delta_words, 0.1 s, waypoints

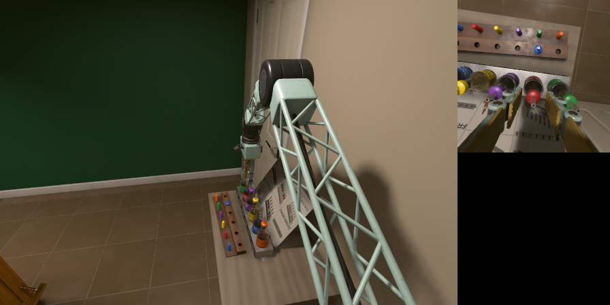R 110 758 964, 0 100 0, -16 0 99, 50. Base. Camera 967, 0 52 85, 100 0 0

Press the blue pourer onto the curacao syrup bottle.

R left 23 up 1 near 4 tipaway 0 B500500500
